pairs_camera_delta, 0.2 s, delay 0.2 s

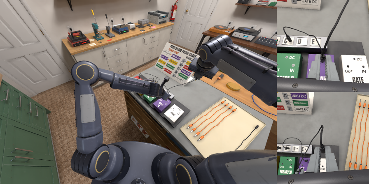R 332 -86 516, 33 27 90, 74 52 -43, 10. L 202 15 672, 56 12 82, 61 61 -51, 9. Base. Camera 688, 0 -64 -77

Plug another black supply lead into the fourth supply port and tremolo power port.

R: position x=-25 y=-7 z=+40 rotation rx=+4.7 ry=+2.3 rz=-4.2 grip=-10 | L: position x=-67 y=-49 z=+41 rotation rx=-0.6 ry=-0.9 rz=+0.2 grip=-9 | base forward=+0 left=+0 turn_left=+0.0
